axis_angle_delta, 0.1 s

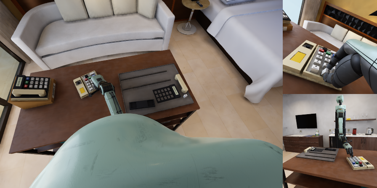R 708 134 847, 27 28 -92, 95 9 30, 2, tips 20 42 148, 22 71 150, 9 54 76, -13 51 68. Base. Head -20 60. Camera 92 -23 1646, 46 -17 -87, -35 -94 0

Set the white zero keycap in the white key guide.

position: -0.1 -0.2 -0.1; rotation: -0.78 0.62 0.00 0.8; gripper: 0.0; thumb: 0.2 1.2 -0.3; index: 0.2 -1.2 -0.4; middle: 0.0 0.0 0.0; ring: 0.0 0.0 0.1
